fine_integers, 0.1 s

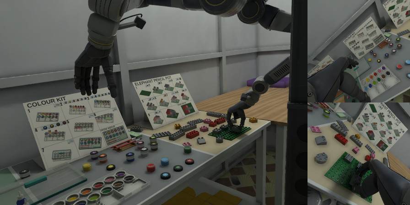R 166 -265 36, 0 0 -100, 96 -28 0, 26, tips 15 25 124, 24 66 126, 6 66 125, -10 43 56, -22 41 51. L 363 400 331, 0 0 -100, -95 30 0, 96, tips 15 12 123, 21 -106 124, 4 -106 125, -13 -107 122, -28 -104 102. Base. Camera -95 856 422, 53 -82 -21, -85 -52 -9
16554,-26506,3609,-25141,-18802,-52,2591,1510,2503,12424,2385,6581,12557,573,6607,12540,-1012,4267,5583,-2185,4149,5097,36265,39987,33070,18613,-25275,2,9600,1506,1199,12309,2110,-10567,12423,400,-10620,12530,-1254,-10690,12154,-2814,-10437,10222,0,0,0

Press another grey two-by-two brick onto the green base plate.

16811,-26665,3541,-25181,-18747,-45,1073,1725,4957,11673,2223,5359,12177,568,5384,12090,-1061,4223,5621,-2118,4069,5166,36262,39994,33070,18616,-25278,-3,9600,1501,1197,12309,2112,-10565,12424,400,-10619,12530,-1256,-10691,12154,-2816,-10436,10223,8,10,0
